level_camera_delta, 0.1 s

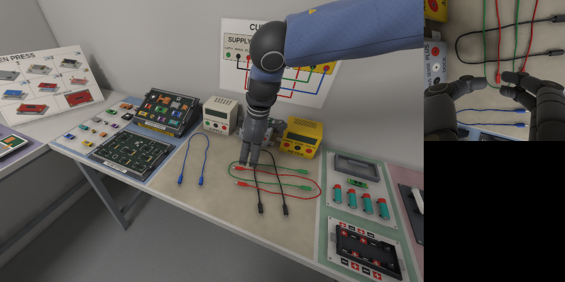R 124 455 453, 1 100 8, -26 8 -96, 23, tips 0 -24 158, 15 21 159, -15 21 159. Camera 529, 0 65 76, 100 0 0

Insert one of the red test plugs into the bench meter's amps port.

R493516498493490500502t500500500i500502500m500502500
